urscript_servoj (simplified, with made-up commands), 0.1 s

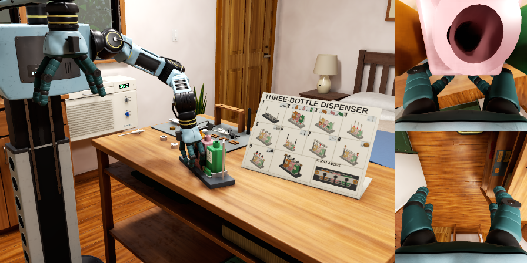R joints 115 21 -101 64 -68 98 133, 555 -126 383, 0 0 -100, 0 100 0, 112, tips 19 -66 131, 19 66 131, -19 66 131, -19 -66 131. L joints 21 64 -41 108 -126 84 17, 419 354 50, 6 12 -99, 95 -30 2, 40, tips 19 28 131, 19 -29 131, -19 -21 130, -19 21 130. Torso joints 794. Base. Camera 1317 -443 548, -70 64 -31, 67 74 1
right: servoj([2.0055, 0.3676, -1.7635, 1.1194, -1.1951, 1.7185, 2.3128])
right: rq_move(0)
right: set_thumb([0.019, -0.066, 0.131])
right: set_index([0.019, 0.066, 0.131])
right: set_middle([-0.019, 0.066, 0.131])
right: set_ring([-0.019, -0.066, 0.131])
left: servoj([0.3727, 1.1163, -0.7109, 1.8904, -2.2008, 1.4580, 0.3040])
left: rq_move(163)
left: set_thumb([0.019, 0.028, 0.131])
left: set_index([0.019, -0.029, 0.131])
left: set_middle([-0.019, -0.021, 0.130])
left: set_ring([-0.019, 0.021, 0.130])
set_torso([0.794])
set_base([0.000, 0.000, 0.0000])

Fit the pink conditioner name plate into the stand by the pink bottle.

left: servoj([0.4046, 1.0790, -0.7286, 1.8586, -2.2072, 1.5096, 0.2919])
left: rq_move(198)
left: set_thumb([0.019, 0.021, 0.130])
left: set_index([0.019, -0.018, 0.129])
left: set_middle([-0.019, -0.018, 0.130])
left: set_ring([-0.019, 0.018, 0.130])
